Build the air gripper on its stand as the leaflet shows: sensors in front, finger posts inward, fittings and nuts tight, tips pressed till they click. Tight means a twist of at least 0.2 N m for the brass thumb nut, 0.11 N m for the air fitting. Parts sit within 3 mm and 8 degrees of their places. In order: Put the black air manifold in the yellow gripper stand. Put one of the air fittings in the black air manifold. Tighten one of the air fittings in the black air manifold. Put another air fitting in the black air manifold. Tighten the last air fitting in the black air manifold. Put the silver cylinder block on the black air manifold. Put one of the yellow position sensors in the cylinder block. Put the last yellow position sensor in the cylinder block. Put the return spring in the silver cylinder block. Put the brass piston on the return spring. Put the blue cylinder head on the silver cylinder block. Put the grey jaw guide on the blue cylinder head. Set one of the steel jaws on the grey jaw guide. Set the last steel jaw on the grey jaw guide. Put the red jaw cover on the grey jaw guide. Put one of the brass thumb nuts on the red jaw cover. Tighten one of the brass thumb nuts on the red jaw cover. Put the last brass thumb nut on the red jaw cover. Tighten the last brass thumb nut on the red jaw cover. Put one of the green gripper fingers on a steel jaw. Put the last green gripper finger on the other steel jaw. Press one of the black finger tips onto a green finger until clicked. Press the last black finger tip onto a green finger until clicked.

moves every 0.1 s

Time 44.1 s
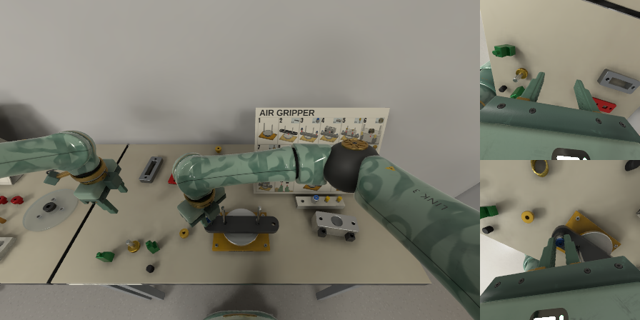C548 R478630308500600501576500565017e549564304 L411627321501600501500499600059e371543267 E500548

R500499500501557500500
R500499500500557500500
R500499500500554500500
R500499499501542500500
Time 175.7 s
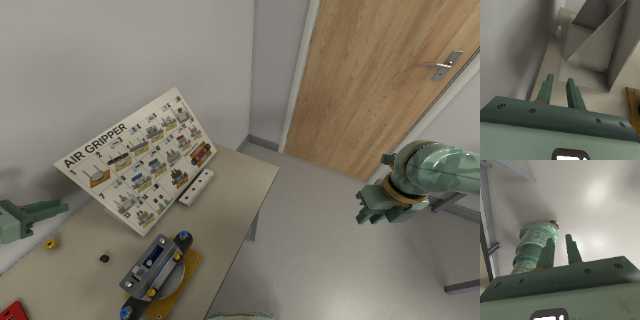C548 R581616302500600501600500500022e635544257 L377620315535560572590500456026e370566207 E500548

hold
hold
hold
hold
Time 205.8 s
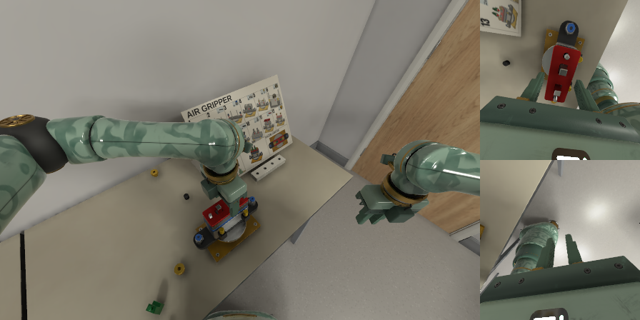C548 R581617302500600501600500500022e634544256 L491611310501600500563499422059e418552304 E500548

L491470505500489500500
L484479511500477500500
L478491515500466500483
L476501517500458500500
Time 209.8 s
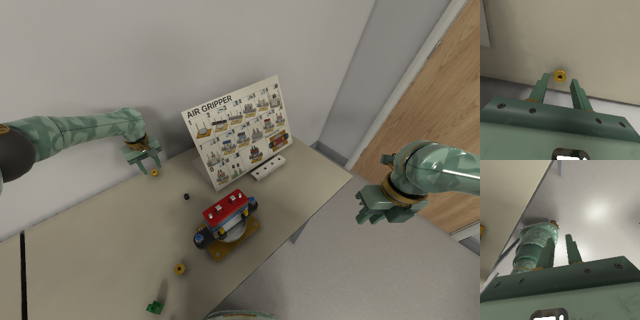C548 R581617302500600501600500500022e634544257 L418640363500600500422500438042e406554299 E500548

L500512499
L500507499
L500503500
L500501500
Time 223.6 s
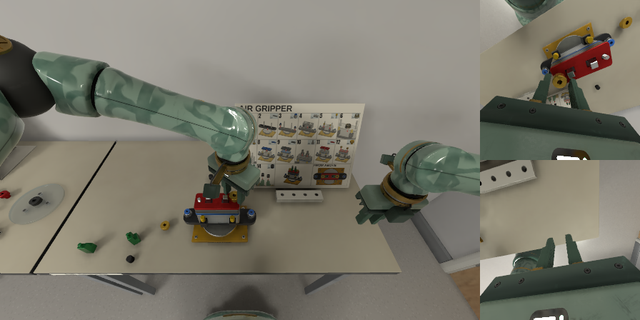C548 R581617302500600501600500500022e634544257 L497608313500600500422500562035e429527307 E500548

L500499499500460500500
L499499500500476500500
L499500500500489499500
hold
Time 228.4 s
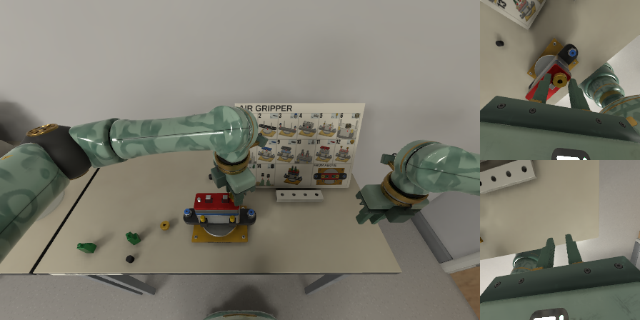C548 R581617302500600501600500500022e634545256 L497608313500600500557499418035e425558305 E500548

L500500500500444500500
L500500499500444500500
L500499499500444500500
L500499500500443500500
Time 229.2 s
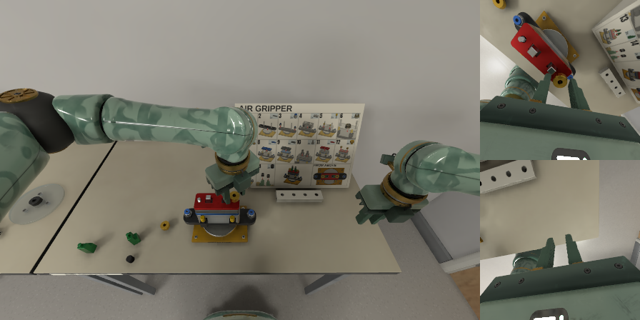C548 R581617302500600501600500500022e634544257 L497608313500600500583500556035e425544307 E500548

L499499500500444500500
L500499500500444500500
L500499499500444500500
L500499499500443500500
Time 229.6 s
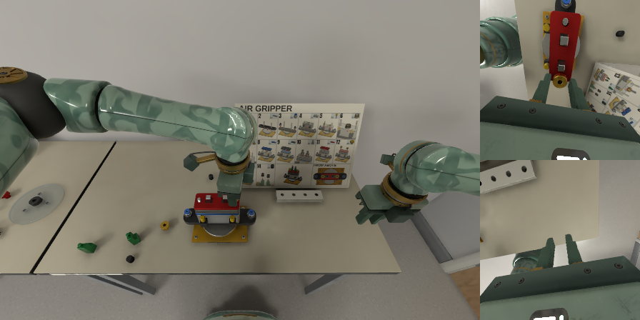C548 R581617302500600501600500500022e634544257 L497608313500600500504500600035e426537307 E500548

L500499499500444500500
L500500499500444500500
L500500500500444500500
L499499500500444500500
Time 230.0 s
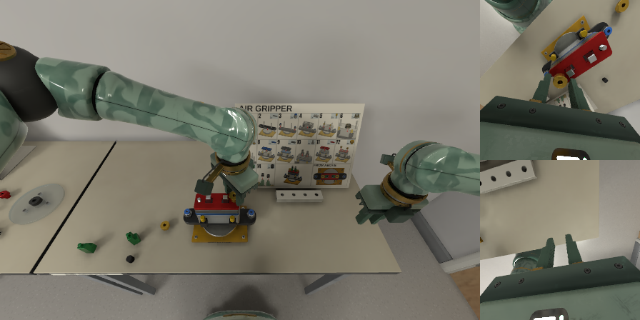C548 R581617302500600501600500500022e634544257 L497608313500600500429500570035e429529307 E500548

L499499500500447500500
L500499499500460500500
L500499500500476499500
L500500500500489499500
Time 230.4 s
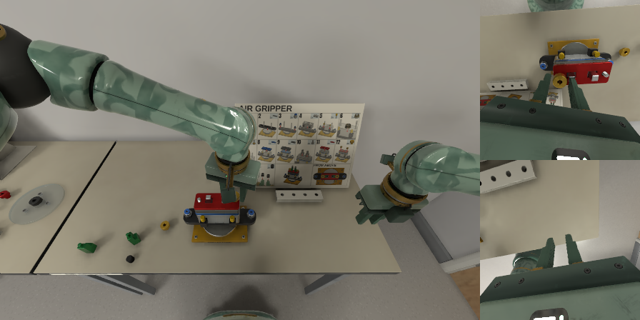C548 R581617302500600501600500500022e634544257 L497608313500600500404500526035e431524306 E500548

L499500500500496500500
hold
hold
L500500499500501500465
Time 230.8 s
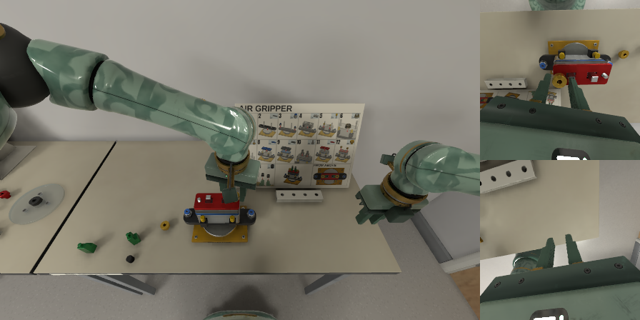C548 R581617302500600501600500500022e634544257 L496608313500600500403500525035e431523306 E500548

hold
hold
hold
L499499500500501500500
L499499500500507500500
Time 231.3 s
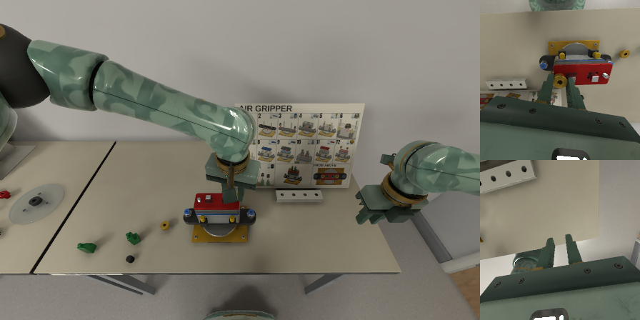C548 R581617302500600501600500500022e634544257 L497608313500600499403500526025e430524306 E500548

L499499500500516500500
L499499500500532500500
L499499500500547500500
L499499500500555500500
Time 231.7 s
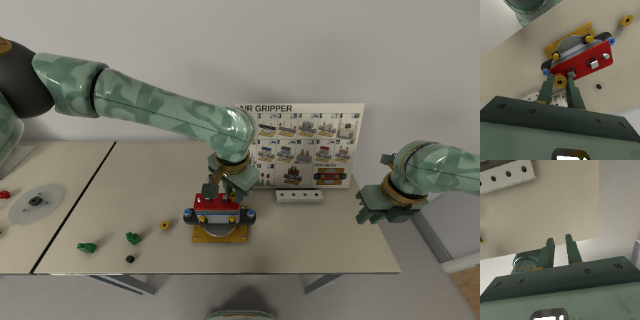C548 R580617302500600501600500500022e634544257 L497608313500600499423501564025e429528307 E500548

L500499500500557500500
L500499499500556500500
L500499499501557500500
L500499499500557500500
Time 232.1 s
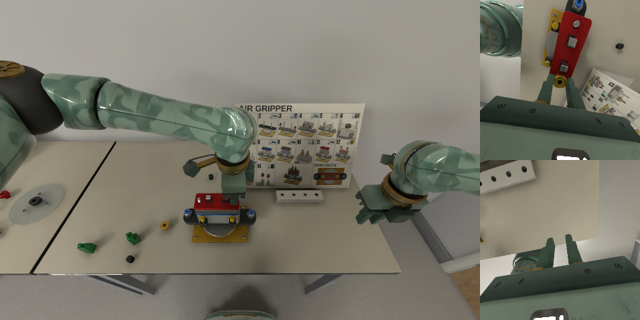C548 R581617302500600501600500500022e634544256 L497608313500600500507500600025e426535307 E500548

L500499499500557500500
L500499499500556500500e496521500
L500499499500556500500
L499499499500556500500
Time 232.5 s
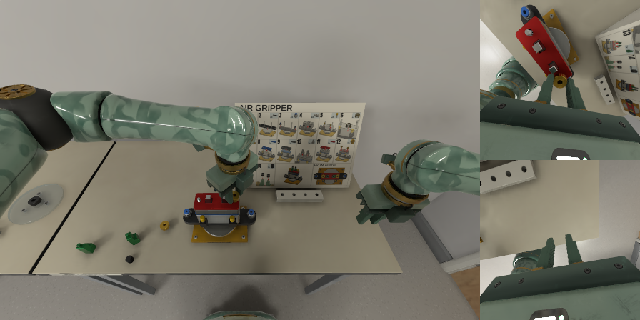C548 R581616302500600501600500500022e634544256 L497607313500600500578500563025e425543307 E500548

L499499499500556500500
L499499499500557500500
L499499499500556500500
L499499499500556500500
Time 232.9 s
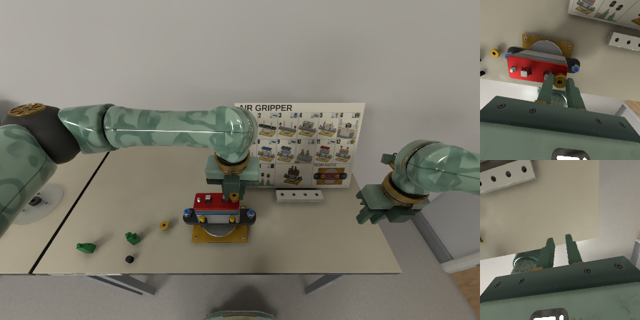C548 R580616302500600501600500500022e634544256 L497607313500600500599500485025e424549306 E500548

L499499499500556500500
L499499499499557500500
L499499499499557500500
L499499499500557500500e502519495
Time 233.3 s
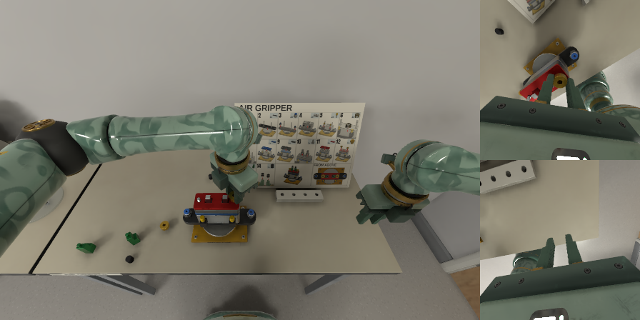C548 R580616302500600501600500500022e634544256 L497607313500600499555499417025e424556305 E500548

L499499499500554500500
L499499499500541500500
L499499499500525500500
L499499499500511500500
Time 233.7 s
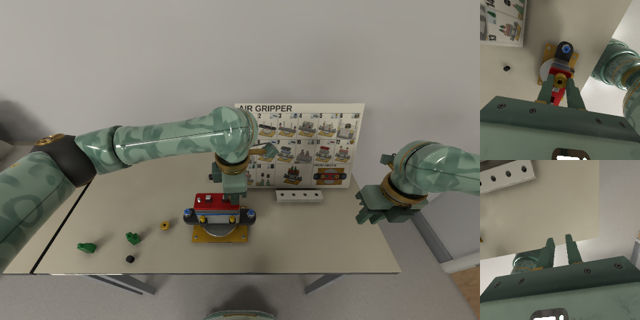C548 R580617302500600501600500500022e634544257 L497608313500600500509500400025e425562304 E500548

hold
hold
L499499499500500500515
L499499499500500500510
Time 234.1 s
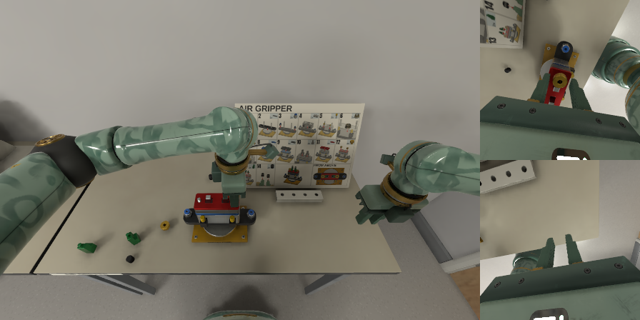C548 R581617302500600501600500500022e634544257 L497608313500600500505500400038e425562304 E500548

hold
L500500499
L500500499500498500500
L500500499500493500500
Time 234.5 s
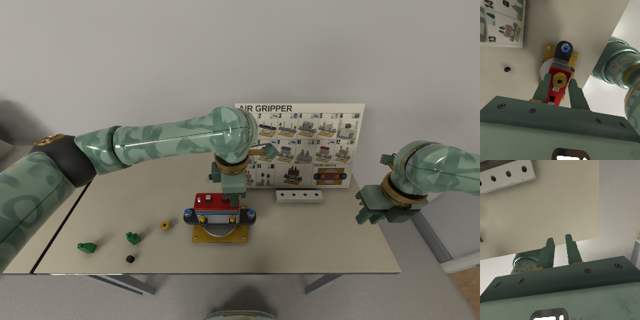C548 R581617302500600501600500500022e634544257 L497608313500600500506500400035e425562304 E500548

L500499499500484500500
L500499500500468500500
L500500500500453500500
L500500500500446500500
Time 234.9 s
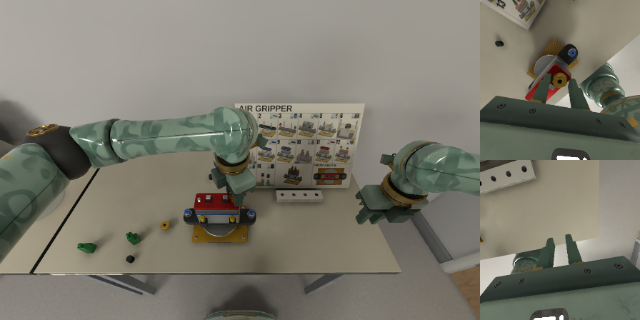C548 R581617302500600501600500500022e634544257 L497608313500600500557499418035e425558305 E500548

L500499500500444500500e498486503
L500499500500443500500
L500499499500443500500
L500499500500444500500
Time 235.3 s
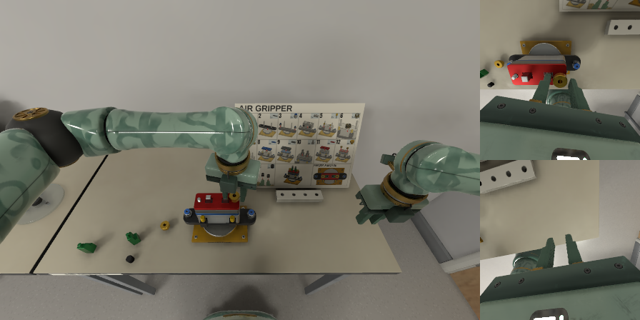C548 R581617302500600501600500500022e634544256 L497608313500600500599500487035e424551306 E500548

L500499500500444500500
L500499500500444500500
L500499499500443500500
L500499499500443500500
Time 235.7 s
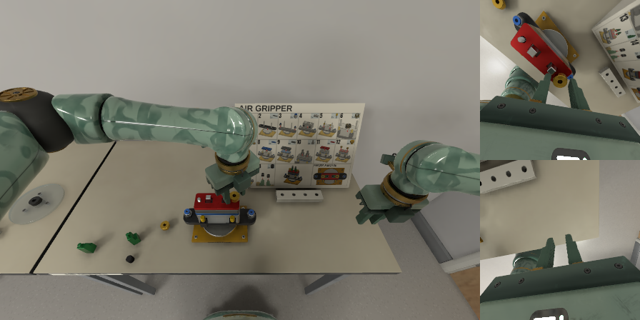C548 R581617302500600501600500500022e634544256 L497608313500600500577500564035e425544307 E500548

L500499500500443500500e502486501
L499499500500444500500
L499500499500444500500
L500499499500444500500
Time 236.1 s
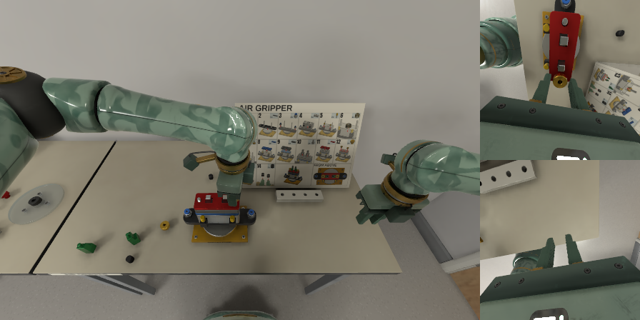C548 R581616302500600501600500500022e634544256 L497608313500600500515500599035e426537307 E500548

L500499499500443500500
L500499500500444500500
L500500500500444500500
L500500500500443500500
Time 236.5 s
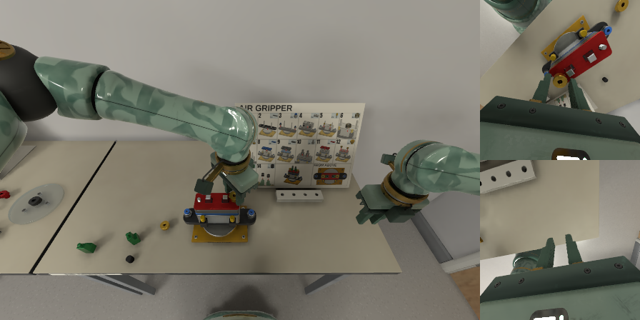C548 R581616302500600501600500500022e634544256 L497608313500600500429500571035e429529307 E500548

L500499499500446499500
L499499499500460499500
L499499500500476500500
L500499500500489500500
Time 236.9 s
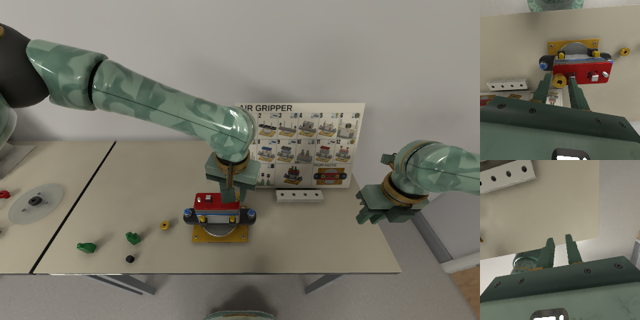C548 R581616302500600501600500500022e634544256 L497607313500600500404500526035e431523306 E500548

hold
hold
L499500499500500500465
hold
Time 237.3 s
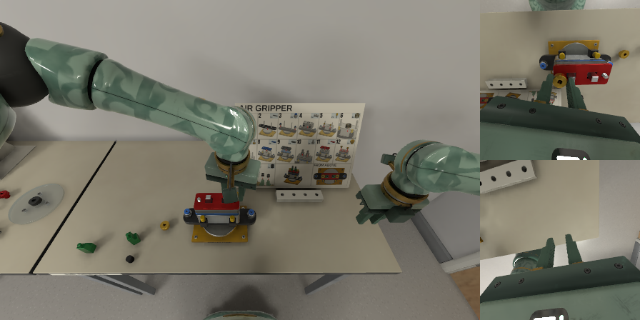C548 R581616302500600501600500500022e634544256 L497607313500600500403500525025e431523306 E500548

L500500500
hold
L500500500500502500500
L500500500500507500500
L500500500500516500500
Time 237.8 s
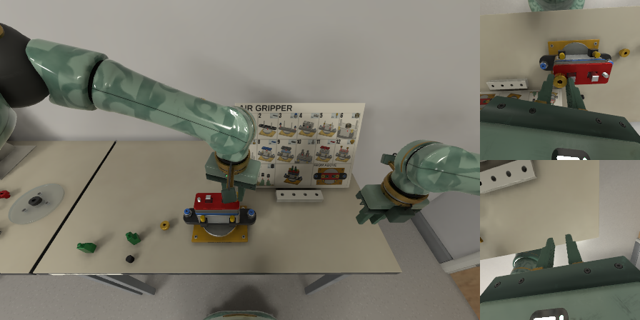C548 R581616302500600501600500500022e634544256 L497607313500600500404500529025e430524306 E500548

L500500500500533500500
L500500500500548500500
L500500500500555500500
L500500500500556500500
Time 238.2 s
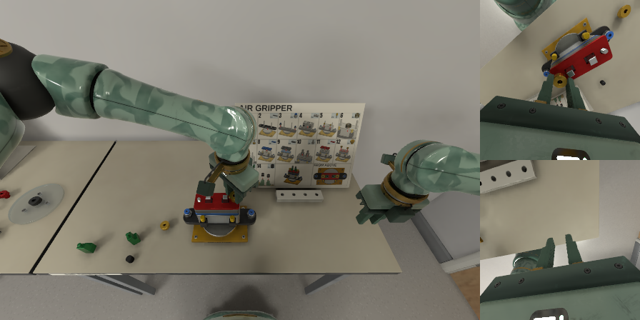C548 R581616302500600501600500500022e634544256 L497607313500600500431501572025e428529307 E500548

L500500500500556500500
L500500499500556500500
L500500499500557500500
L500500499500557500500
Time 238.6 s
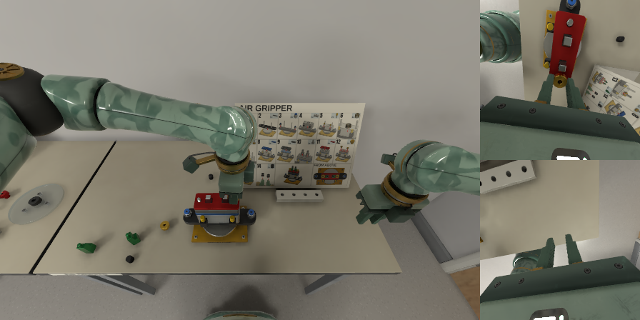C548 R581616302500600501600500500022e634544256 L497607313500600500517500599025e426536307 E500548

L500500499500557500500
L500500499500557500500e496521499
L500500499500556500500
L500500499500556500500
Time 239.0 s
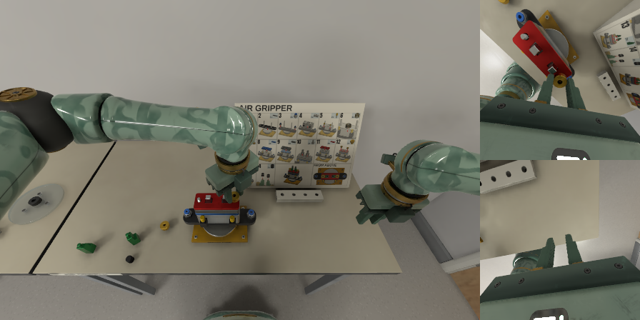C548 R581616302500600501600500500022e634544256 L497607313500600500578500562025e425544307 E500548

L500500499500557500500
L500500499500557500500
L500500498500556500500
L499500498500556500500
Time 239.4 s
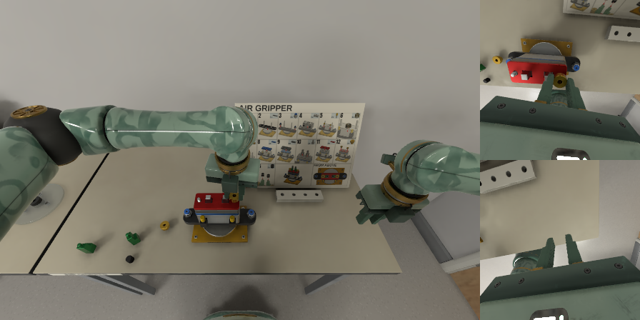C548 R581616302500600501600500500022e634544256 L497607313500600500597500474025e424551306 E500548

L499500498499556500500
L499500498499556500500e501519496
L499500498500556500500
L499500499500554500500
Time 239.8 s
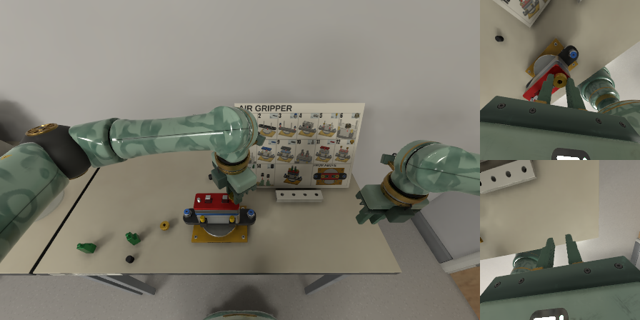C548 R580617302500600501600500500022e634544256 L497608313501600500547500412025e425559304 E500548

L499500499500541500500
L499500499500525500500
L499500499500512500500
hold
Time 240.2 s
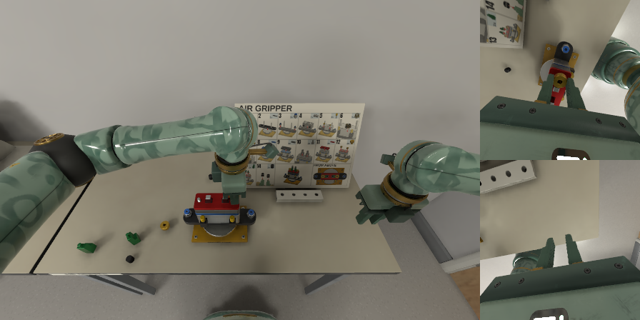C548 R581617302500600501600500500022e634544256 L497608313501600500506500400025e425562304 E500548

hold
L499500499500499500515
L499500499500499500510
hold
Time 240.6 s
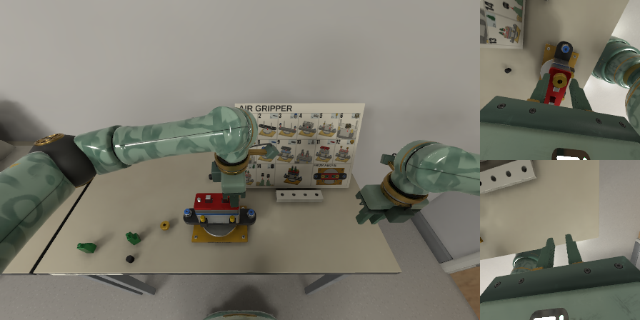C548 R581617302500600501600500500022e634544257 L497608313501600500505500400040e425562304 E500548

hold
L500499499500499500500
L500499499500493500500
L500499499500485500500
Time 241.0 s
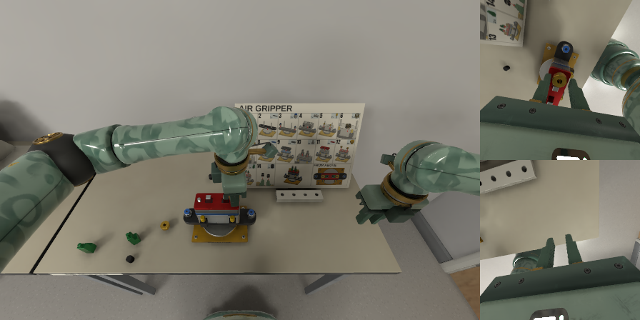C548 R581617302500600501600500500022e634544257 L497608313501600500512500401035e425562304 E500548

L500499500500468500500e500493502
L500499500500453500500
L500499500500445500500
L500499500500444500500
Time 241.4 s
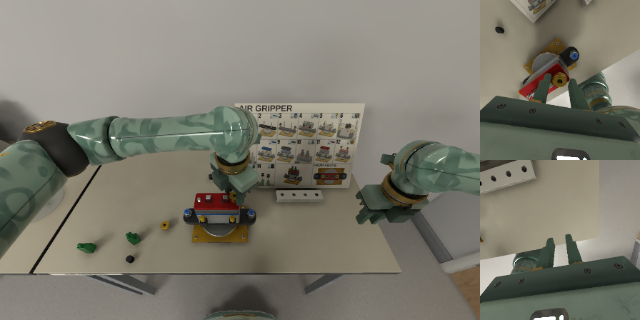C548 R581616302500600501600500500022e634544256 L497608313501600500565499424035e425557305 E500548

L500499500500444500500
L500500499500443500500
L499500499500444500500
L499499500500444500500
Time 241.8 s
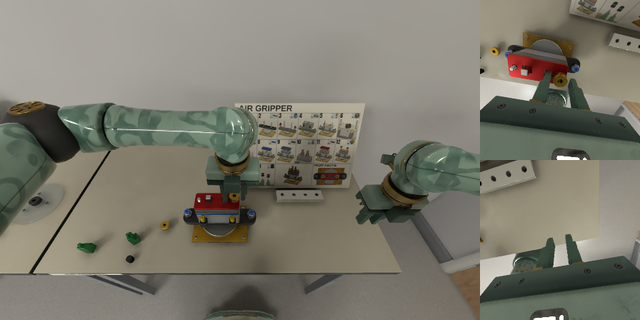C548 R581616302500600501600500500022e634544256 L497608313500600500600500497035e424549306 E500548

L500499500500444499500e500487501
L500499499500444499500
L500499499500443500500
L500500500500444500500
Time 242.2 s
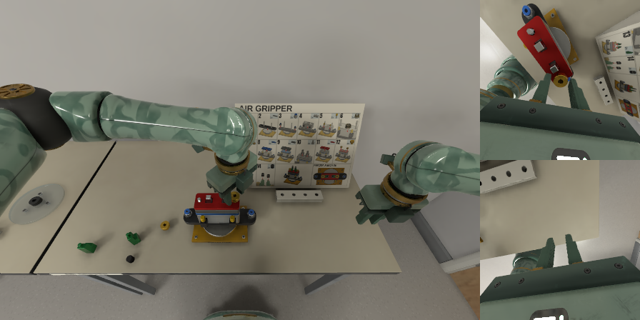C548 R581617302500600501600500500022e634544257 L497608313500600500562500578035e425542307 E500548

L500500500500444500500
L499499500500444500500
L499499499500444500500
L500499499500444500500
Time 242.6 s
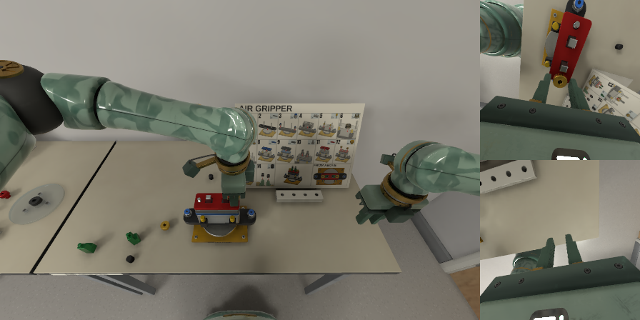C548 R581617302500600501600500500022e634544257 L497608313500600500495500600035e427535307 E500548

L500500499500443499500
L500500500500443499500
L499499500499444500500
L499499500499446500500
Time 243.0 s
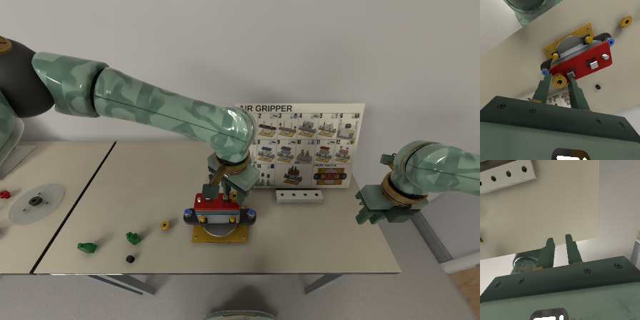C548 R581617302500600501600500500022e634544257 L497608313500600500423500564035e429527307 E500548

L500499499500460500500
L500499499501476500500
L500499500500489500500
hold
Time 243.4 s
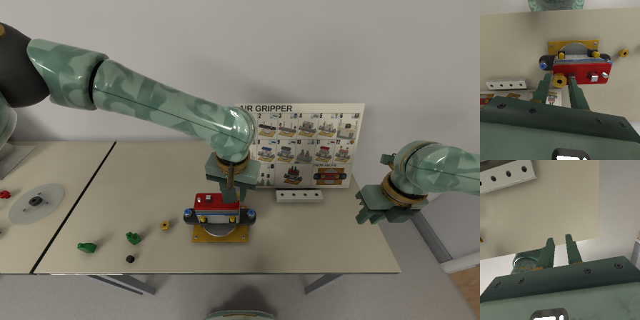C548 R581617302500600501600500500022e634544257 L497608313500600500403500526035e431523306 E500548

hold
L500500499
L500500499500500500465
hold
